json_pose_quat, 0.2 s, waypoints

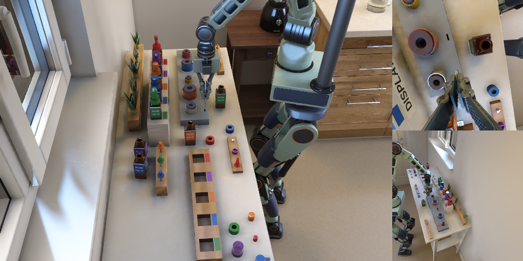R 345 189 109, 0 -1 -100, -96 -29 0, 2. Base. Camera 106 1361 1067, 16 -70 -69, -97 -23 0
{"arm": {"position": [0.345, 0.189, 0.109], "rotation": [0.004, 0.805, -0.594, 0.002], "gripper": 0.002}, "base": [0.000, 0.000, 0.000]}

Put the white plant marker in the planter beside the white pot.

{"arm": {"position": [0.344, 0.195, 0.099], "rotation": [0.001, 0.806, -0.591, -0.002], "gripper": 0.000}}
